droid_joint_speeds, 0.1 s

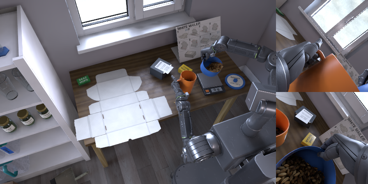R joints 112 33 -116 76 103 -52 19, 642 -162 176, -12 -1 -99, 92 37 -11, 0, tips 13 33 104, 17 44 106, 4 43 105, -10 40 102, -24 40 92. L joints 7 -6 -16 105 -24 -15 109, 593 35 132, 68 -72 12, -72 -69 -7, 0, tips 45 -84 65, 19 -38 47, 4 -37 44, -10 -35 40, -24 -36 47. Torso joints 604. Base. Camera -175 559 1261, 55 -16 -82, -33 -94 -3

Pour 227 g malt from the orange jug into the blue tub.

[-0.09, -0.05, -0.16, -0.09, 0.10, 0.07, -0.09, 1.00, 0.000, 0.000, 0.000, 0.000, 0.000, 0.000, 0.000, 0.000, 0.000, 0.000, 0.000, 0.000, 0.000, 0.000, 0.000, 0.00, 0.00, 0.00, 0.00, 0.00, -0.01, 0.00, 1.00, 0.000, 0.000, 0.000, 0.000, 0.000, 0.000, 0.000, 0.000, 0.000, 0.000, 0.000, 0.000, 0.000, 0.000, 0.000, -0.002, 0.000, 0.000, 0.00]
